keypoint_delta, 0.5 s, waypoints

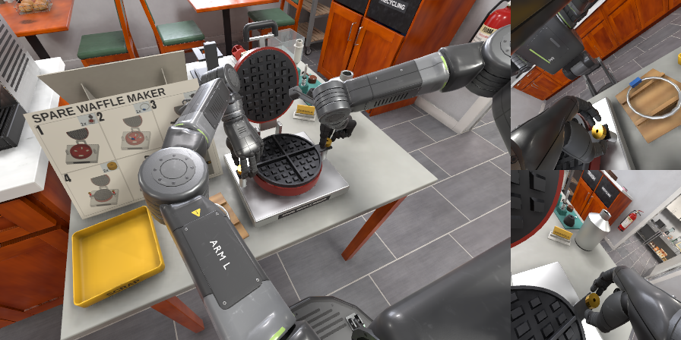R 218 493 525, 0 100 0, 64 0 77, 33, tips 15 23 124, 23 71 126, 6 71 125, -10 40 66, -21 39 60. L -36 492 417, 0 100 0, -54 0 84, 34, tips 15 -22 124, 24 -71 126, 6 -71 125, -10 -41 65, -21 -39 60. Base. Camera 1394, 0 77 64, 100 0 0

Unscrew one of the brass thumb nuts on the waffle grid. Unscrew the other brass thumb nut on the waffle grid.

R500500501509501509490501490t500506500i500493500m500491500r500500500l501500499 L500500501507501487494501512t500493500i500508499m500507500r500500500l501500499 B500500500
